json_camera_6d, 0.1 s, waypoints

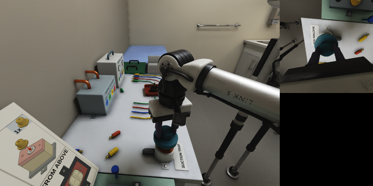R 85 127 411, 1 85 52, -97 13 -19, 41. Camera 438, -1 -85 -52
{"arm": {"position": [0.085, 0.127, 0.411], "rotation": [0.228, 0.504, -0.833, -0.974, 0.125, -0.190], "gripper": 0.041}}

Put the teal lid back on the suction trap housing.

{"arm": {"position": [0.088, 0.129, 0.410], "rotation": [0.238, 0.500, -0.833, -0.971, 0.133, -0.197], "gripper": 0.030}}
